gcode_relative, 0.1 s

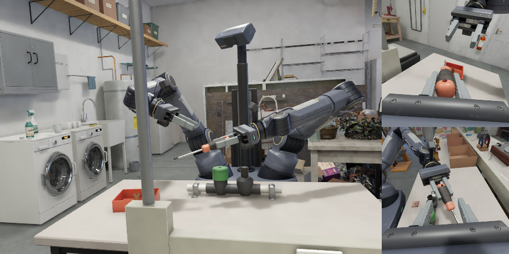R 513 -145 270, -1 88 -47, 100 0 0, 52. L 508 -60 207, 35 -91 -22, -93 -37 6, 32. Base. Camera 1521 81 373, -97 -22 -10, -22 97 -5

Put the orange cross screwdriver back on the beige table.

T2 G91 G1 X0.5 Y0.6 Z-2.5 A-0.8 B-1.0 C-4.0 S23.8
